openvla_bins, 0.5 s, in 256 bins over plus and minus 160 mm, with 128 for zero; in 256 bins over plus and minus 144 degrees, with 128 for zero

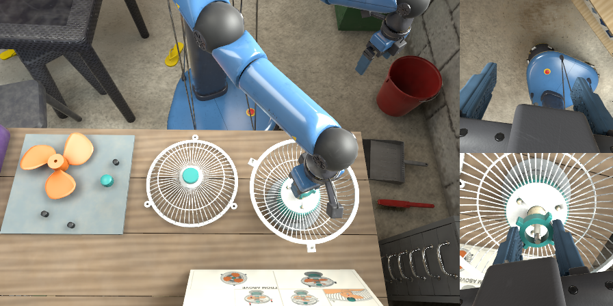R 175 78 784, -2 38 93, 92 -36 16, 40. L 426 -273 1005, -2 38 92, -82 52 -23, 94. Base. Camera 918, 2 -38 -92

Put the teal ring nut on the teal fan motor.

128 136 149 128 128 128 1 128 128 128 128 128 128 255 128 128 128
